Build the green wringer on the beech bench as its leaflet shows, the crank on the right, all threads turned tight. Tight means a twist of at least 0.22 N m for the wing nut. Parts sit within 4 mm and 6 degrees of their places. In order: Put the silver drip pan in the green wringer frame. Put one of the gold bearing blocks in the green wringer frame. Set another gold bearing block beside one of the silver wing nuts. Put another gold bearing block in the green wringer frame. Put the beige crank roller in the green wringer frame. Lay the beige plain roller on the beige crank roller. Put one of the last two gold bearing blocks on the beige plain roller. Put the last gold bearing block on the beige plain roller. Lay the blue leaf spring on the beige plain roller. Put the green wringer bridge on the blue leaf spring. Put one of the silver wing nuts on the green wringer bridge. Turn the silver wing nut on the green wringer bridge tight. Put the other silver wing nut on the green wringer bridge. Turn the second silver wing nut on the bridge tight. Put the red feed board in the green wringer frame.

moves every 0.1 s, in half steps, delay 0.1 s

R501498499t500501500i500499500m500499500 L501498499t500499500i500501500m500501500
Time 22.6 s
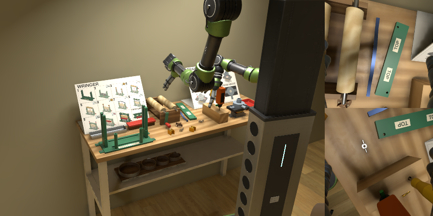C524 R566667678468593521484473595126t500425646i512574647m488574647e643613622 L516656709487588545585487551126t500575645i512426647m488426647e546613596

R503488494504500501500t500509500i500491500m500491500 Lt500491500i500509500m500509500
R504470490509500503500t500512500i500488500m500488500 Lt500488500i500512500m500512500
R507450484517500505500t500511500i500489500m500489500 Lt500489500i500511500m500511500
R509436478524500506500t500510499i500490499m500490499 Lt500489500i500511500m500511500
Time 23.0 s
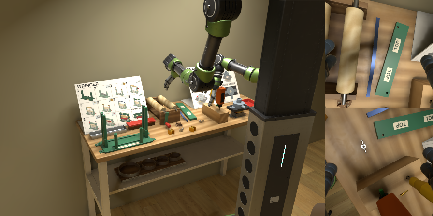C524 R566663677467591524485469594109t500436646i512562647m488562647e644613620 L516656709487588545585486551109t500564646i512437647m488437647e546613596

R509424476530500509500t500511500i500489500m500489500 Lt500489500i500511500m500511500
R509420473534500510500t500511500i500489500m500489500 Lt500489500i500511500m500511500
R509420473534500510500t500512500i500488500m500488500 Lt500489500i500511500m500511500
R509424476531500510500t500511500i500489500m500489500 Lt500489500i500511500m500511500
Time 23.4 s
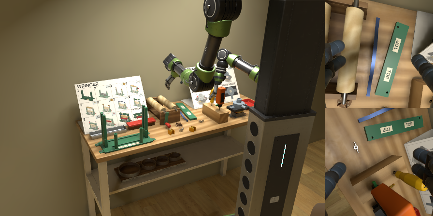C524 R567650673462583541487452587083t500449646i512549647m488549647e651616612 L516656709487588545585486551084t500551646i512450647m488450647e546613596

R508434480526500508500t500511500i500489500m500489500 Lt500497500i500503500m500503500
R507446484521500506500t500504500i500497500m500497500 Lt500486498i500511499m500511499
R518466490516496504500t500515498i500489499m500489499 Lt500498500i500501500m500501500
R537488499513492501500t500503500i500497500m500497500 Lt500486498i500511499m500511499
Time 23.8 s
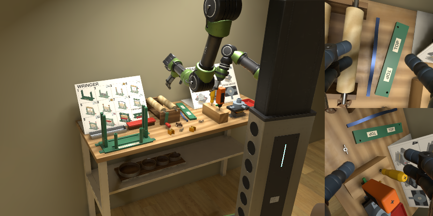C524 R568640671459575551488440579063t500460646i512540647m488540647e655617608 L516656709487588545585486551063t500540645i512459646m488459646e546613596

R565506509513484498500t500515498i500488499m500488499 Lt500503500i500499500m500499500
R588516517518478495500t500496500i500502500m500502500 Lt500503500
R610522521522472491500
R624526523526466486500
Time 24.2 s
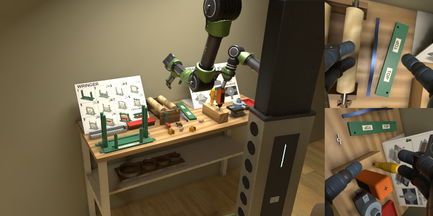C524 R581642673454571553479433571054t500464645i512536646m488536646e664618601 L516656709487588545585486551065t500542645i512459646m488459646e546613596

R631528524529464481500
R634528524532464475500i500501500m500501500
R632528523532466469500
R631526524530466462500
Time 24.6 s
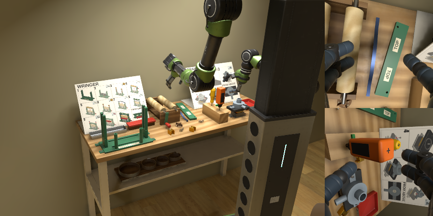C524 R603647678451568555457427552060t500461645i512538646m488538646e673616589 L516656709487588545585486551066t500542645i512459646m488459646e546613596

R630526526527468457500
R631526527523470450500
R631526527518472446500
R631526527511472442500
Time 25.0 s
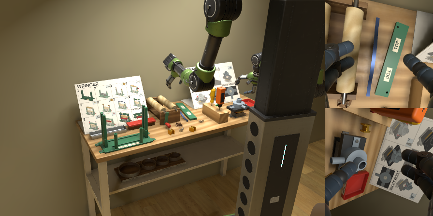C524 R624651683459572556430436532060t500461645i512538646m488538646e674615581 L516656709487588545585486551066t500542645i512459646m488459646e546613596

R631526527505472439500
R630526529498470438500
R630526529494470437500
R628524530490468438500
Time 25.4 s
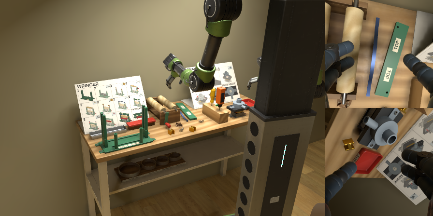C524 R647656687476583550408463516060t500461645i512538646m488538646e671615581 L516656709487588545585486551066t500542645i512459646m488459646e546613596

R628524530485468440500
R628524530483466443500
R621524529484468450500
R611522525485472458500
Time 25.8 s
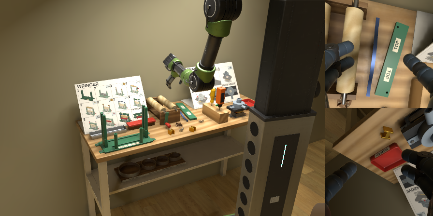C524 R668661692495592539400495499060t500461645i512538646m488538646e667616585 L516656709487588545585486551066t500542645i512459646m488459646e546613596

R591518520489478468500
R570512516491482478500
R546508510495488485500
hold
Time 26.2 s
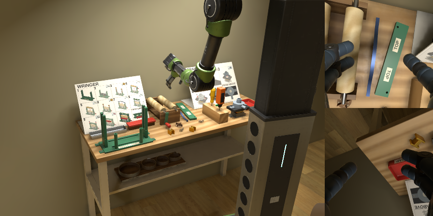C524 R681663695505594534401510487060t500461645i512538646m488538646e665617588 L516656709487588545585487551066t500542645i512459646m488459646e546613596

hold
hold
hold
hold
hold
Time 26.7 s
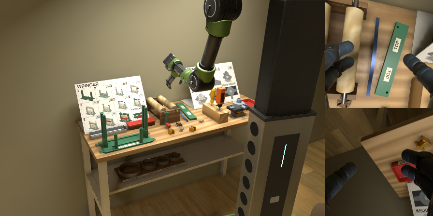C524 R682664696506594534402512486060t500461645i512538646m488538646e665617588 L516656709487588545585487551066t500542645i512459646m488459646e546613596

L501498496
L501496496
hold
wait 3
B499505501
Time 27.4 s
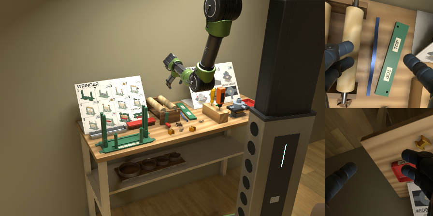C524 R682664696506594534402512486060t500461645i512538646m488538646e665617588 L517655708487588545585487551066t500542645i512459646m488459646e546613596

B498513503
B497522506
B496531508
B494539510
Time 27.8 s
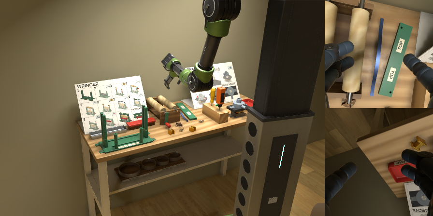C524 R676664694505594534402511485060t500461645i512538646m488538646e657617585 L510655705486588545584487552066t500542645i512459646m488459646e537613591

B493545512
B492551514
B492557515
B491561516
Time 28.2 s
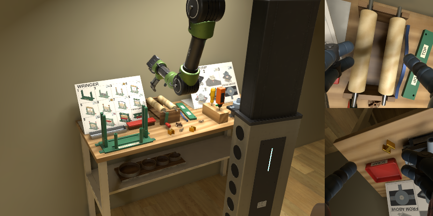C524 R652664687505594534403512481060t500461645i512538646m488538646e636617577 L485655691485588544582487555066t500542645i512459646m488459646e517613579

B490563517
B490565518
B490566518
R500498497 B490566517
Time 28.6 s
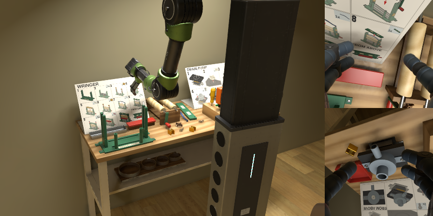C524 R620664676503594534404512476060t500461645i512538646m488538646e610617566 L454655672482588544579487559066t500542645i512459646m488459646e491613561

B491564517
B491561516
B491556515
B492551513
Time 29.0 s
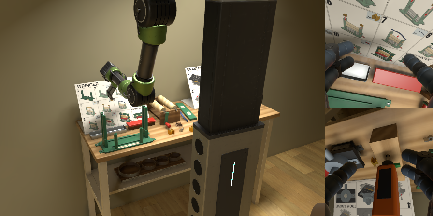C524 R590663664502594534405512471060t500461645i512538646m488538646e586617554 L424656652481588543576486563066t500542645i512459646m488459646e467613544

B494545512
B495539510
B496531509
B497522506
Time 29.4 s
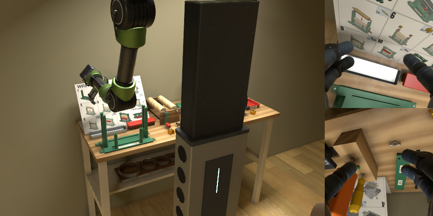C524 R569663655500594534406512468060t500461645i512538646m488538646e571617546 L404655637479588542574486566066t500542645i512459646m488459646e452613532

L506498501 B498513504
hold
hold
hold
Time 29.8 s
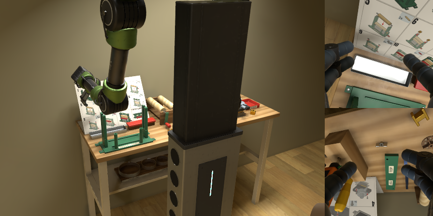C524 R564663653500594534406512467060t500461645i512538646m488538646e568617544 L399656633479588542574486566066t500542645i512459646m488459646e449613529

hold
hold
hold
L502502496504514502500
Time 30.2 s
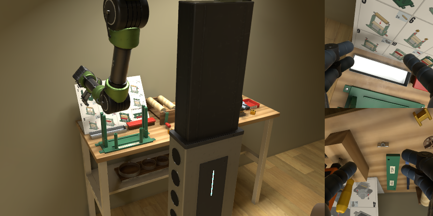C524 R565664653500594534406512467060t500461645i512538646m488538646e568617544 L399655634478588542574487566066t500542645i512459646m488459646e449613529

L508508497507530503500
L510512497510548507500
L513516498511562509500
L513518498514574512500
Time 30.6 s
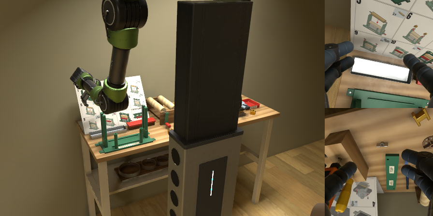C524 R564664653500594534406512467060t500461645i512538646m488538646e568617544 L400657634484586548585486551067t500542645i512459646m488459646e447612530

L512518499514580517500
L513518498512584521500
L512516499510584525500
L513516498507584527500
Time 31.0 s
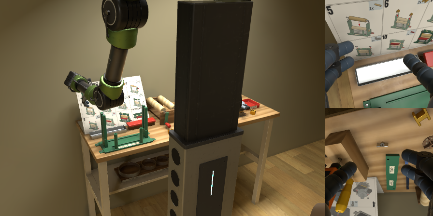C524 R564664653500594534406512467060t500461645i512538646m488538646e568617544 L403660634500581558600494507067t500542645i512459646m488459646e440608536

L514516500505584531500
L514516500504582534500
L516514501501582536500
L513514501500580537500
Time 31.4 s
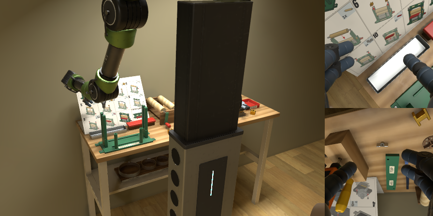C524 R564664653500594534406512467060t500461645i512538646m488538646e568617544 L405664634514581558591513460067t500542645i512459646m488459646e435603544

L513512501496580540500
L514512500496578542500
L516512501494578543500
L516514501493576545500
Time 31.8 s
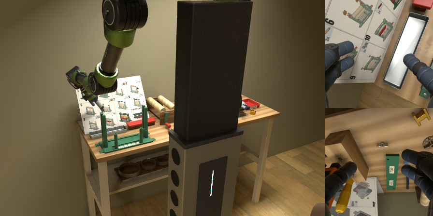C524 R564664653500594534406512467060t500461645i512538646m488538646e568617544 L407666634519585549559530425067t500542645i512459646m488459646e436599551

L516514501491576546500
L516512501489576547500
L516512501489576547500
L516512501487576547500
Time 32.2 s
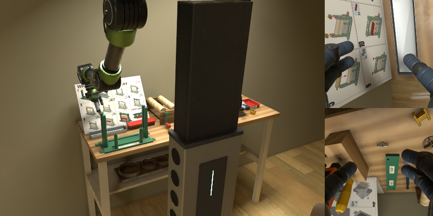C524 R564664653500594534406512467060t500461645i512538646m488538646e568617544 L409669634515592536511535407067t500542645i512459646m488459646e441598556

L516514501485576545500
L516514501485576545500
L516514501484576543500
L517514500481576543500
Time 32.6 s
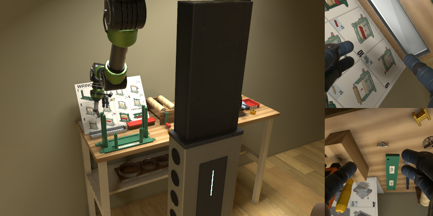C524 R565664653500594534406512467060t500461645i512538646m488538646e568617544 L412672635504597524462523411067t500542645i512459646m488459646e448599557

L517514500480576541500
L517514500480578537500
L516514501480580534500
L516516498480580531500
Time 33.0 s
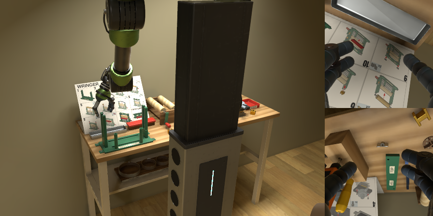C524 R565664653500594534406512467060t500461645i512538646m488538646e568617544 L414674635490599514423501436067t500542645i512459646m488459646e455602556

L514516500479580530500
L515516497479582525500
L514516500476582522500
L516518498478584518500
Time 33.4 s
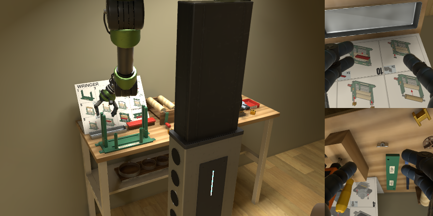C524 R565664653500594534406512467060t500461645i512538646m488538646e568617544 L416677635480598508404482479067t500542645i512459646m488459646e459606551

L514518500478584514500
L515518497478584511500
L513516498477586506500
L516518498478586504500
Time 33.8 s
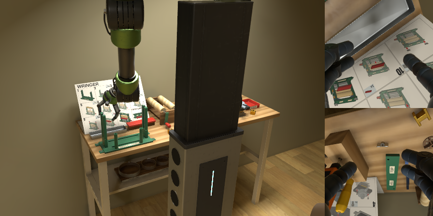C524 R565664653500594534406512467060t500461645i512538646m488538646e568617544 L419680635476597506408475529067t500542645i512459646m488459646e461609543

L514518500479586498500
L513522498479586495500
L512522499480582492500
L508524501485564493500
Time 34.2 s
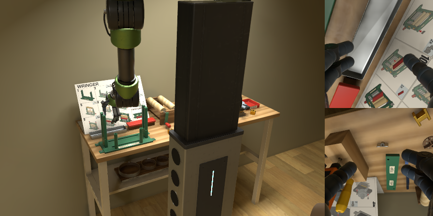C524 R565664653500594534406512467060t500461645i512538646m488538646e568617544 L421684635479598504434483573067t500542645i512459646m488459646e461612538

L506526501492542496500
L503526498
L500520497499508498500
hold
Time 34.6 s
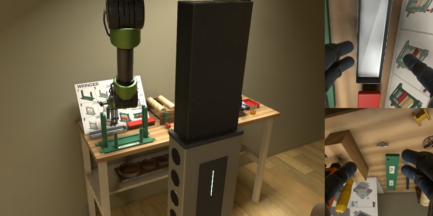C524 R564664653500594534406512467060t500461645i512538646m488538646e568617544 L422689636482598503453489587067t500542645i512459646m488459646e460611538

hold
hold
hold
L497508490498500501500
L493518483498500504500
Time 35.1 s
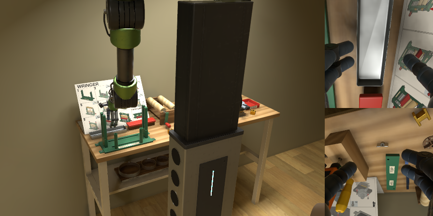C524 R565664653500594534406512467060t500461645i512538646m488538646e568617544 L422690636483598503453489588067t500542645i512459646m488459646e459611538

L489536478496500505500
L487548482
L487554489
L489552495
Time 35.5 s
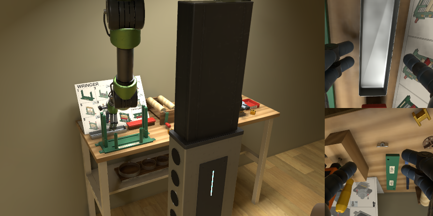C524 R565664653500594534406512467060t500461645i512538646m488538646e568617544 L420696633481598501453490588067t500542645i512459646m488459646e459611539

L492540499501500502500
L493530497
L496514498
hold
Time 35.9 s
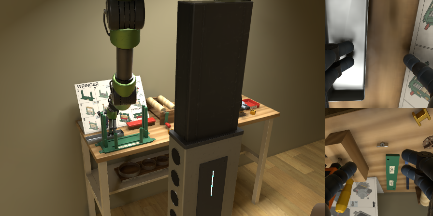C524 R565664653500594534406512467060t500461645i512538646m488538646e568617544 L419702633480598501453490588067t500542645i512459646m488457646e457609543

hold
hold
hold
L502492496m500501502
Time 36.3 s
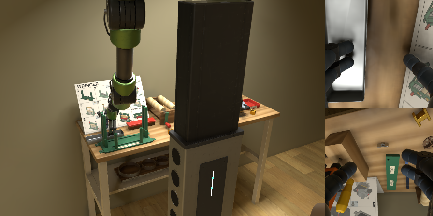C524 R565664653500594534406512467060t500461645i512538646m488538646e568617544 L419702633481598501454490588067t500542645i512459646m488458645e457609543

L507476495m500501502
L509456496
L511444495
L511446495m500500499
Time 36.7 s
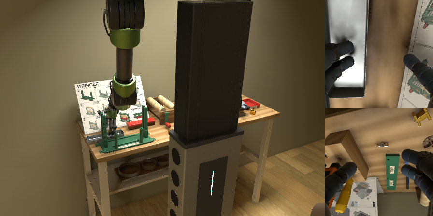C524 R564664654500594534406512467060t500461645i512538646m488538646e568617544 L420698633480598501453490588067t500542645i512459646m488459647e459611539

L511458495
L506472498
hold
hold
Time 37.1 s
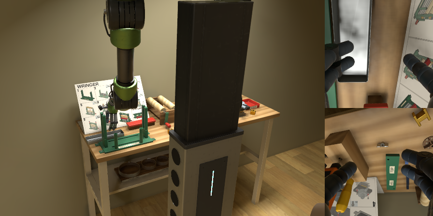C524 R565664653500594534406512467060t500461645i512538646m488538646e568617544 L421692632480598501453489588066t500542645i512459646m488459646e460612536

hold
hold
hold
L503490488495500493500
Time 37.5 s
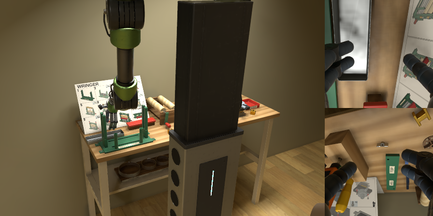C524 R565664653500594534406512467060t500461645i512538646m488538646e568617544 L421691632480598501453489588067t500542645i512459646m488459646e460612536

L507482475493500487500
L509474464489498481500
L511474457489498478500
L510482459490500483500
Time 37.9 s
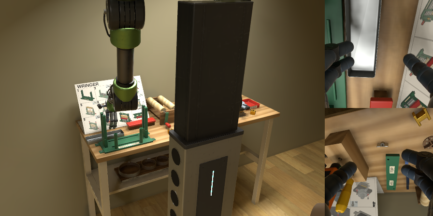C524 R565664653500594534406512467060t500461645i512538646m488538646e568617544 L423688628489599496452498588067t500542645i512459646m488459646e460613533

L507494465
L505506479
L502510489
L499508496
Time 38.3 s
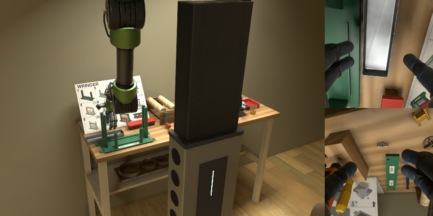C524 R565664653500594534406512467060t500461645i512538646m488538646e568617544 L424688623493600494453502588067t500542645i512459646m488459646e460614530

hold
hold
hold
L502510496502498499500
L502522496
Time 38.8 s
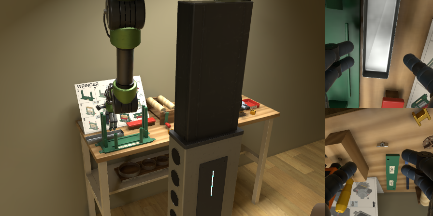C524 R564664653500594534406512467060t500461645i512538646m488538646e568617544 L424689623493600494453502588067t500542645i512459646m488459646e460614530

L501540494
L499550496
L497556495
L497550495
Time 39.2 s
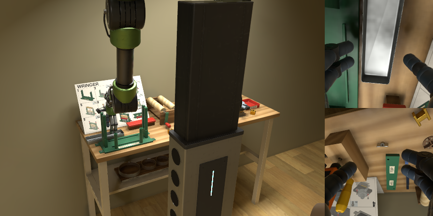C524 R565664653500594534406512467060t500461645i512538646m488538646e568617544 L424696623494600494452502588067t500542645i512459646m488459646e459613532

L497538495
L499526496
hold
L500506497
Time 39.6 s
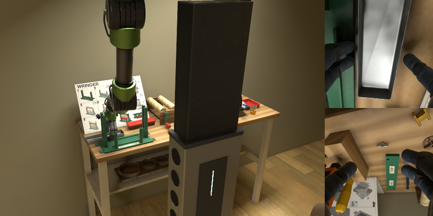C524 R564664653500594534406512467060t500461645i512538646m488538646e568617544 L423702623494600494452502588067t500542645i512459646m488458646e458613534

hold
Lm500500501
hold
hold
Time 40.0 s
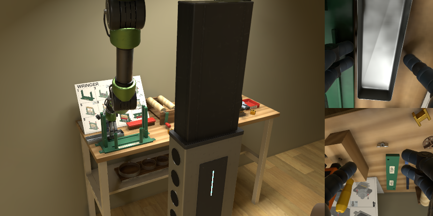C524 R565664653500594534406512467060t500461645i512538646m488538646e568617544 L423702623494600494452502588067t500542645i512459646m488458646e458612534

L500506497501500502500
L499508496502502503500t500496500i500504500m500504501
Lt500488500i500512500m500512501
L501508494
Lt500495500i500505500
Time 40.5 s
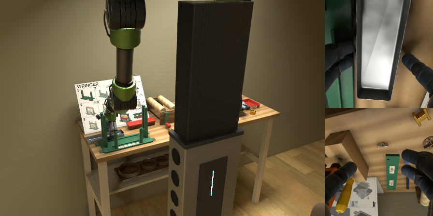C524 R565664653500594534406512467060t500461645i512538646m488538646e568617544 L423702623494600494453502588057t500536645i512465647m488459646e458612534

Lt500499500i500501500m500501500
Lt500492499i500507499m500506500
Lt500483496i500514497m500512499
Lt500479494i500519496m500518498
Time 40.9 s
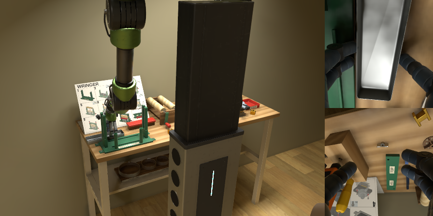C524 R565664653500594534406512467060t500461645i512538646m488538646e568617544 L423702623494600494453502588055t500533645i512464647m488459646e458612535

Lm500519498
Lt500482495i500524495
hold
L499498496
L499486496
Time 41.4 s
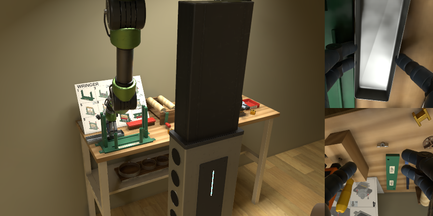C524 R565664653500594534406512467060t500461645i512538646m488538646e568617544 L423702623494600494453502588050t500530645i512464647m488462645e458613534

L500468497
L500452497
L500456497
L500472497
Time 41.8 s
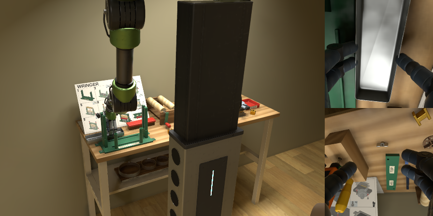C524 R564664653500594534406512467060t500461645i512538646m488538646e568617544 L423698623493600495453501588050t500531645i512465647m488464646e459614531

L500488497
hold
hold
hold
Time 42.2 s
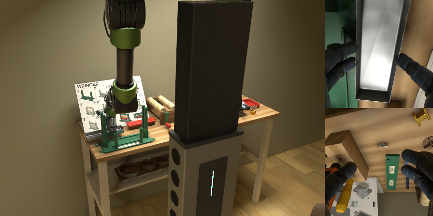C524 R565664653500594534406512467060t500461645i512538646m488538646e568617544 L423696622493600495453501588050t500531645i512465647m488464646e459614531

hold
L500458497504498502500
L500416497510498503500
L500382497515500504500
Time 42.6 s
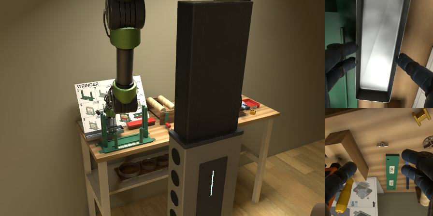C524 R564664653500594534406512467060t500461645i512538646m488538646e568617544 L423693622492600496452500588050t500531645i512465647m488464646e460615528

L502372496518500504500
L501368494521500505500
L502366496522500506500
L501366494519500506500
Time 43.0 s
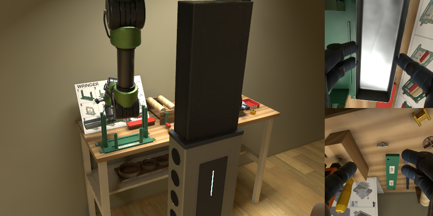C524 R565664653500594534406512467060t500461645i512538646m488538646e568617544 L423671622490599507452489587050t500531645i512465647m488464646e463616519

L505368494516500506500
L515370487512500506500
L533378477508500504500
L555396460502500503500
